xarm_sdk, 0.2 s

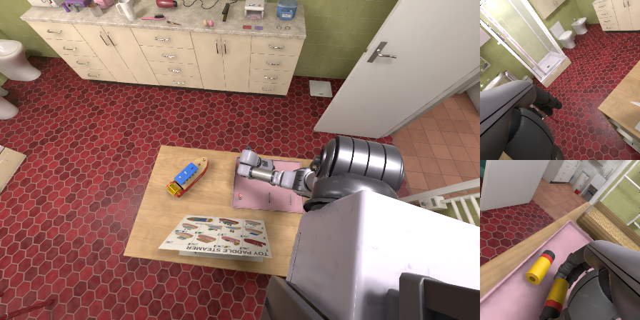R 184 -465 23, 0 0 -100, -92 -40 0, 50, tips 15 14 124, 23 78 125, 5 78 125, -11 40 62, -27 38 56. L 242 294 698, 0 0 -100, -100 0 0, 96, tips 15 12 123, 26 -105 124, 5 -106 125, -16 -106 122, -40 -102 103. Base. Head -69 65. Camera 181 -56 980, 15 -39 -91, -94 -35 0
right.set_servo_cartesian([183.6, -464.8, 23.3, -179.9, 0.0, -66.5])
right.set_gripper_position(439)
right.move_thumb(14.5, 13.6, 124.2)
right.move_index(23.3, 78.3, 125.1)
right.move_middle(5.0, 78.2, 125.1)
right.move_ring(-11.4, 40.3, 61.8)
right.move_little(-27.1, 37.7, 56.1)
left.set_servo_cartesian([241.8, 293.8, 697.9, -180.0, 0.1, -90.0])
left.set_gripper_position(850)
left.move_thumb(15.0, 12.0, 123.1)
left.move_index(25.9, -105.4, 124.4)
left.move_middle(5.0, -106.2, 125.3)
left.move_ring(-16.1, -106.4, 121.7)
left.move_little(-39.7, -102.0, 103.2)
base.move(0.0, 0.0, 0.0)
head.move(-69.2, 65.3)

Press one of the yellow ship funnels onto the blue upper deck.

right.set_servo_cartesian([183.9, -461.5, 39.8, -179.9, -0.1, -66.5])
right.set_gripper_position(310)
right.move_thumb(19.0, 54.0, 112.1)
right.move_index(21.4, 56.6, 120.2)
right.move_middle(5.0, 56.8, 118.2)
right.move_ring(-11.4, 40.3, 58.8)
right.move_little(-27.1, 37.7, 54.7)
left.set_servo_cartesian([241.5, 293.6, 697.7, -180.0, 0.0, -90.0])
